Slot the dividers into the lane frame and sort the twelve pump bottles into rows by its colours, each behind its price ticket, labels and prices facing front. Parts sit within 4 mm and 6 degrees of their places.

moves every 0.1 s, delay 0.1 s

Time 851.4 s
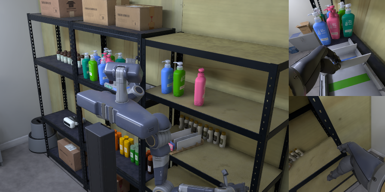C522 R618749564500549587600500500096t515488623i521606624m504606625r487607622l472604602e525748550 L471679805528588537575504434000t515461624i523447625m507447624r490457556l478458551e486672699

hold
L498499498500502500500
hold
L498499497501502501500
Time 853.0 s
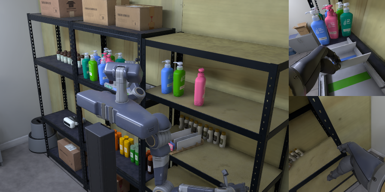C522 R618749564500549587600500500096t515488623i521606624m504606625r487607622l472604602e525748550 L470682805530587538572505431000t515461624i523447625m507447624r490457556l478458551e488675698

hold
hold
L500507500499500500500
L500512500
L500514500498500500500
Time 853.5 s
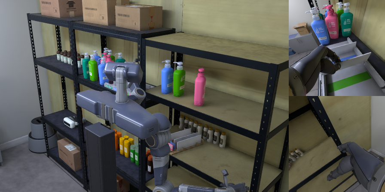C522 R618749564500549587600500500096t515488623i521606624m504606625r487607622l472604602e525748550 L470684804530587538572505431000t515461624i523447625m507447624r490457556l478458551e488676697

L501514501t503485495i499507497m499506497
L502514502
L502513502498501501500
L502512502
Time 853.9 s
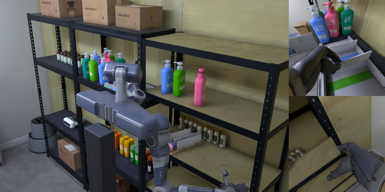C522 R618749563500548587600500500096t515488623i521606624m504606625r487607622l472604602e525748550 L470687804530587538572505431000t516460624i524447625m506446624r490457556l478458551e488678697

hold
hold
hold
L500510501
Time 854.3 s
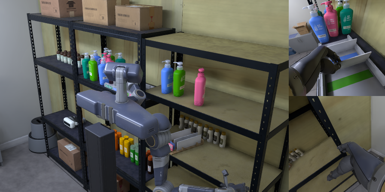C522 R618749564500549587600500500096t515488623i521606624m504606625r487607622l472604602e525748550 L471687804530588537572505431000t516460624i524446625m506446624r490457556l478458551e488678697

L500511501497500501500
L500512502
L499511502497501501500t501487495i498509497
hold
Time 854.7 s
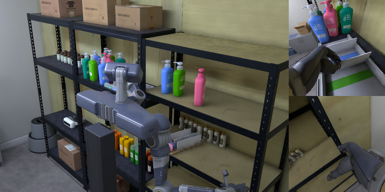C522 R618749563500548587600500500096t515488623i521606624m504606625r487607622l472604602e525748550 L471688805529589536571505430000t516460624i524446625m506446624r490457556l478458551e488678698

L500511502498500500500
hold
hold
Lt500490497i498507498m500505498
Lt500497499i499502499m500502499
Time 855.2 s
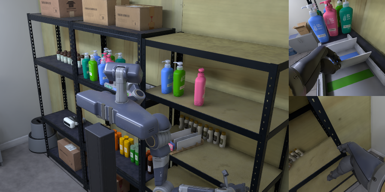C522 R618749563500548587600500500096t515488623i521606624m504606625r487607622l472604602e525748550 L471688805529589536572505430000t516460624i524446626m506446624r490457556l478458551e487678698

Lt500501500i500499500m500499500
Lt500502500i500498500m500498500
Lt500503500i500497500m500497500
Lt500503500i500495500m500496500
